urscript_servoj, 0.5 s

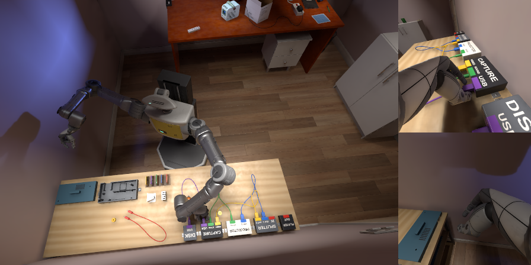R joints 138 126 -113 121 -114 85 -77, 472 -540 244, 55 15 -82, 25 -97 0, 12, tips 15 31 134, 16 71 136, 7 47 80, -11 44 71. L joints 106 64 -122 98 -102 90 -3, 595 429 31, 38 24 -89, 48 -88 -4, 13, tips 15 -30 134, 17 -71 135, 7 -46 76, -11 -44 70. Torso joints 453. Base. Camera 616 452 1335, -42 -18 -89, -33 94 -3
servoj([2.4168, 2.2030, -1.9666, 2.1063, -1.9835, 1.4753, -1.3426]) # right
rq_move(226) # right
set_thumb([0.015, 0.031, 0.134]) # right
set_index([0.016, 0.071, 0.136]) # right
set_middle([0.007, 0.047, 0.080]) # right
set_ring([-0.011, 0.044, 0.071]) # right
servoj([1.8544, 1.1221, -2.1374, 1.7036, -1.7751, 1.5634, -0.0510]) # left
rq_move(224) # left
set_thumb([0.015, -0.030, 0.134]) # left
set_index([0.017, -0.071, 0.135]) # left
set_middle([0.007, -0.046, 0.076]) # left
set_ring([-0.011, -0.044, 0.070]) # left
set_torso([0.453])
set_base([0.000, 0.000, 0.0000])

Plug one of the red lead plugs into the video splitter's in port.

servoj([1.9114, 1.1580, -2.1266, 1.7326, -1.7550, 1.6088, -0.0820]) # left
set_middle([0.007, -0.046, 0.079]) # left
set_ring([-0.011, -0.043, 0.071]) # left
set_base([0.000, 0.000, -0.0001])
